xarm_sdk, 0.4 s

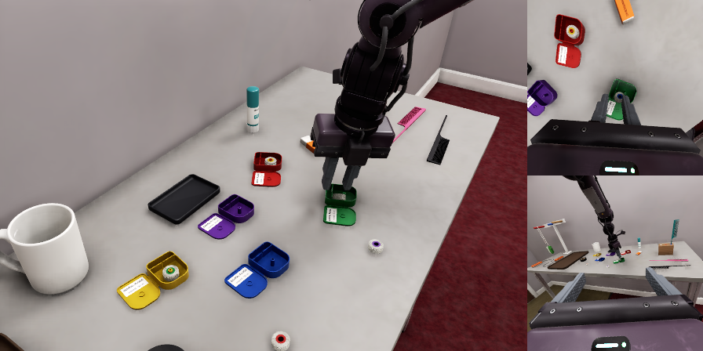R 327 -65 218, 39 91 -12, 91 -41 -12, 110. L 532 395 47, 17 6 -98, -11 -99 -8, 24. Camera -5 635 477, 79 -17 -59, -20 -98 1
right.set_servo_cartesian([326.8, -65.2, 218.2, -136.1, -80.0, 22.5])
right.set_gripper_position(850)
left.set_servo_cartesian([532.3, 394.8, 46.9, -175.6, -9.3, -7.1])
left.set_gripper_position(187)

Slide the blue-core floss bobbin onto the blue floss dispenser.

right.set_servo_cartesian([326.7, -65.4, 218.2, -136.4, -80.1, 22.7])
left.set_servo_cartesian([540.4, 386.4, 43.7, -179.2, -1.4, -18.9])
left.set_gripper_position(191)
